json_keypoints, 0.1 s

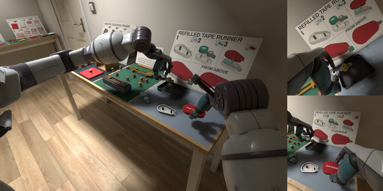R 707 -63 71, -11 48 -87, 98 22 0, 23, tips 22 28 153, 22 87 154, 9 55 79. L 811 242 68, -1 0 -100, -99 -13 1, 20, tips 24 -30 134, 26 -85 136, 8 -56 80. Camera 298 -318 466, 46 69 -57, 80 -60 -7
{"right": {"points": [720.3, -120.7, 175.8, 686.4, -68.2, 71.2, 728.1, -58.8, 71.1], "thumb": [21.6, 28.0, 152.9], "index": [22.3, 87.1, 154.4], "middle": [8.6, 55.3, 78.6]}, "left": {"points": [812.1, 241.7, 187.6, 791.4, 239.0, 67.7, 831.1, 244.0, 67.4], "thumb": [24.4, -29.7, 134.1], "index": [25.8, -84.7, 135.8], "middle": [8.5, -55.6, 79.7]}}

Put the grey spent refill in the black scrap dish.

{"right": {"points": [720.4, -120.8, 175.9, 693.8, -66.6, 71.3, 720.7, -60.5, 71.3], "thumb": [24.7, 56.9, 145.0], "index": [26.8, 58.3, 145.6], "middle": [8.6, 55.3, 78.5]}, "left": {"points": [811.2, 241.2, 187.4, 798.5, 239.5, 67.5, 823.2, 242.6, 67.4], "thumb": [25.3, -39.2, 130.5], "index": [26.8, -75.2, 132.3], "middle": [8.5, -55.6, 77.7]}}
